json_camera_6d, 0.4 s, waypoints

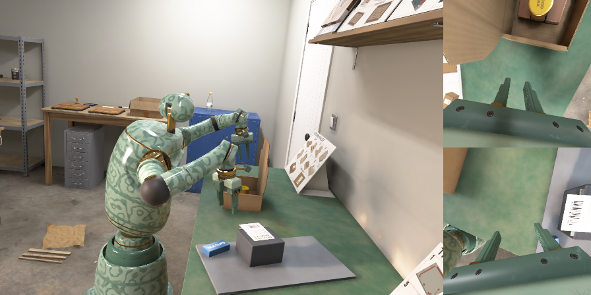R 22 215 1291, 4 94 33, 62 24 -75, 70. L 117 48 1822, 11 97 22, -99 10 8, 28. Base. Camera 632, 10 -96 -24
{"right": {"position": [0.022, 0.215, 1.291], "rotation": [0.783, -0.233, 0.576, 0.621, 0.239, -0.747], "gripper": 0.070}, "left": {"position": [0.117, 0.048, 1.822], "rotation": [-0.057, 0.231, -0.971, -0.992, 0.095, 0.081], "gripper": 0.028}, "base": [0.000, 0.000, 0.000]}

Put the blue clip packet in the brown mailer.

{"right": {"position": [-0.015, 0.261, 1.150], "rotation": [0.759, -0.229, 0.609, 0.651, 0.238, -0.721], "gripper": 0.070}, "left": {"position": [0.117, 0.048, 1.822], "rotation": [-0.057, 0.232, -0.971, -0.992, 0.096, 0.081], "gripper": 0.028}, "base": [0.000, 0.000, 0.000]}
